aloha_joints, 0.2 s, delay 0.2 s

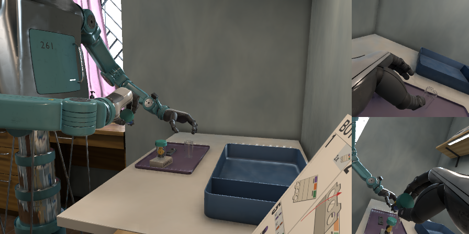R joints 25 35 -41 87 -46 55 103, 395 -56 205, -14 80 -58, 32 59 74, 28, tips 15 23 124, 25 67 125, 6 66 125. L joints 0 48 -29 90 72 3 44, 467 284 94, 44 -76 -47, -87 -50 0, 53, tips 15 -13 124, 21 -80 125, 4 -80 126. Torso joints 401. Base. Camera 754 -732 326, -30 94 -17, 95 30 0
[-0.008, 0.842, -0.507, 1.577, 1.248, 0.059, 0.769, 0.55, 0.015, -0.013, 0.124, 0.021, -0.080, 0.125, 0.004, -0.080, 0.126, 0.441, 0.611, -0.715, 1.514, -0.807, 0.965, 1.789, 0.29, 0.015, 0.023, 0.124, 0.025, 0.067, 0.125, 0.006, 0.066, 0.125, 0.401, 0.000, 0.000, 0.000]

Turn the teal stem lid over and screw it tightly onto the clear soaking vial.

[0.027, 0.816, -0.547, 1.538, 1.236, 0.072, 0.772, 0.55, 0.015, -0.013, 0.124, 0.021, -0.081, 0.125, 0.004, -0.081, 0.126, 0.487, 0.631, -0.736, 1.541, -0.892, 0.982, 1.842, 0.14, 0.020, 0.057, 0.111, 0.022, 0.050, 0.119, 0.006, 0.050, 0.119, 0.400, 0.000, 0.000, 0.000]
